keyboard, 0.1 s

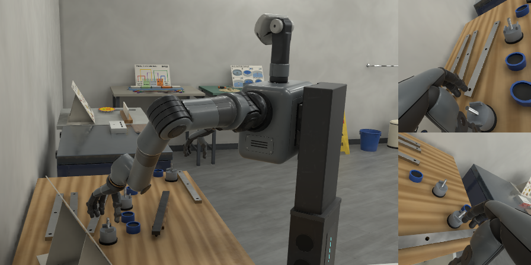R -1 564 2039, 1 100 -1, -90 1 43, 75, tips 17 1 123, 28 93 125, 6 93 124, -17 93 121. L -292 616 1425, 0 100 0, 80 0 -60, 68, tips 17 -4 124, 27 -89 125, 6 -89 125, -16 -89 121. Base. Camera 712, 1 22 98, 100 -3 0

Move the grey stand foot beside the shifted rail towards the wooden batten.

R> a23 f7 w11 e6 L> d2 r20 w5 e3
